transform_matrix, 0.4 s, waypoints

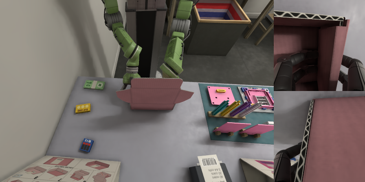R 503 -114 27, 62 -7 -78, 8 100 -3, 16, tips 18 -11 127, 18 21 128, -18 17 129, -18 -10 129. L 493 107 1, 2 17 -98, 5 98 17, 5, tips 17 12 130, 18 -9 128, -18 -9 128, -18 11 130. Base. Camera 864 -86 661, -55 1 -84, 3 100 -1
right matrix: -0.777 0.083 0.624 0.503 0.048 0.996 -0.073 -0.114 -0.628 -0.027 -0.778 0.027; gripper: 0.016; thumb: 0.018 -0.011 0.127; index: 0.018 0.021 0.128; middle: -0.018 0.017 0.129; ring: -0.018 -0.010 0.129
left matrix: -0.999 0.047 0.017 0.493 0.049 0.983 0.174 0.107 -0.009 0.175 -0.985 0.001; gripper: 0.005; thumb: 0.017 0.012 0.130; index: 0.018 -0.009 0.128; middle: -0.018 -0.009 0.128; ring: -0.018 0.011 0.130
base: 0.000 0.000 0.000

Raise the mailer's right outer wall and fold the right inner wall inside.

right matrix: -0.777 0.082 0.624 0.504 0.046 0.996 -0.074 -0.113 -0.628 -0.029 -0.778 0.027; gripper: 0.000; thumb: 0.018 -0.001 0.122; index: 0.018 0.004 0.119; middle: -0.018 -0.004 0.115; ring: -0.018 0.012 0.113
left matrix: -0.999 0.047 0.011 0.492 0.048 0.977 0.206 0.109 -0.001 0.207 -0.978 -0.009; gripper: 0.000; thumb: 0.018 -0.005 0.119; index: 0.018 0.015 0.112; middle: -0.018 0.015 0.111; ring: -0.018 -0.015 0.111
